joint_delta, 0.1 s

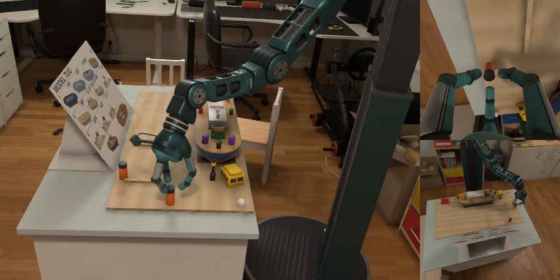R joints -54 42 49 13 -53 160, 408 485 73, 0 0 -100, -34 -94 0, 36, tips 0 -26 152, 23 13 152, -23 13 152. Torso joints 707. Base. Camera 105 1292 716, 21 -84 -51, -96 -28 6

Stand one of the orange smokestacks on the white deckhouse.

R500505457507538488501t500500500i500500500m500500500 B500500500
